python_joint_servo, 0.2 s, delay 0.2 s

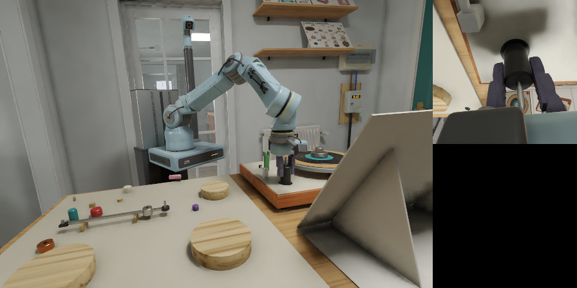R joints -17 59 -39 77 21 68 151, 679 -42 87, 0 0 -100, 34 94 0, 28. Torso joints 592. Base. Camera 968 -548 287, -73 65 -19, 67 74 -5
arm.servo_j([-0.293, 1.034, -0.688, 1.340, 0.373, 1.189, 2.638])
arm.gripper.move(0.028)
torso.move(0.592)
base.move(0.000, 0.000, 0.000)

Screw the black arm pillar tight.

arm.servo_j([-0.292, 1.034, -0.685, 1.341, 0.373, 1.187, 2.631])
arm.gripper.move(0.039)
